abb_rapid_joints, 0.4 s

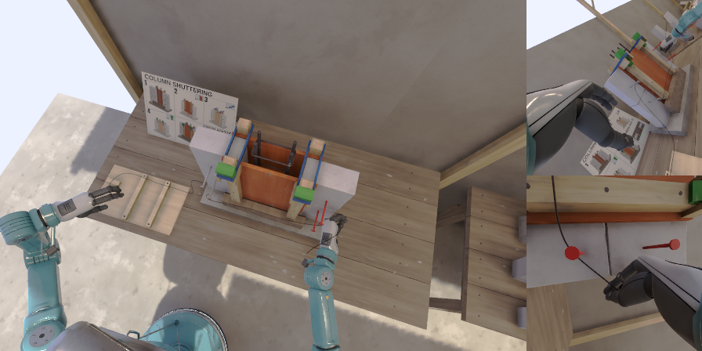R joints 75 68 -47 96 15 -36 20, 739 -483 235, 66 -52 -54, 75 41 52, 0, tips 14 44 124, 23 49 125, 5 48 125. L joints 76 45 0 122 78 -87 2, 556 236 363, 50 -28 -82, -57 61 -56, 66, tips 15 -6 125, 21 -87 126, 4 -87 126. Torso joints 96. Base. Camera 460 -259 1203, 35 8 -93, 29 -96 2
T_ROB_R: MoveAbsJ [75.2,67.7,-46.8,95.8,15.2,-36.4,20.0], vmax, fine, tool0;
T_ROB_R: g_MoveTo 0.0;
T_ROB_R: Set_thumb [14.5,44.0,123.9];
T_ROB_R: Set_index [22.9,49.1,125.3];
T_ROB_R: Set_middle [4.6,47.9,125.1];
T_ROB_L: MoveAbsJ [75.8,44.5,0.0,122.1,77.7,-86.9,2.1], vmax, fine, tool0;
T_ROB_L: g_MoveTo 65.9;
T_ROB_L: Set_thumb [15.4,-6.1,124.6];
T_ROB_L: Set_index [21.2,-87.1,125.8];
T_ROB_L: Set_middle [4.5,-86.9,125.6];
Set_torso [95.7];
Set_base [0.0,0.0,0.0];

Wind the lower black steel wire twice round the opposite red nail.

T_ROB_R: MoveAbsJ [71.0,67.0,-48.1,103.7,-11.5,-39.0,11.6], vmax, fine, tool0;
T_ROB_R: Set_thumb [16.5,59.1,117.7];
T_ROB_R: Set_index [20.1,38.3,120.7];
T_ROB_R: Set_middle [4.9,43.0,122.7];
T_ROB_L: g_MoveTo 66.2;
T_ROB_L: Set_thumb [15.0,-5.4,124.6];
T_ROB_L: Set_index [21.2,-87.4,125.7];
T_ROB_L: Set_middle [4.6,-87.0,125.6];
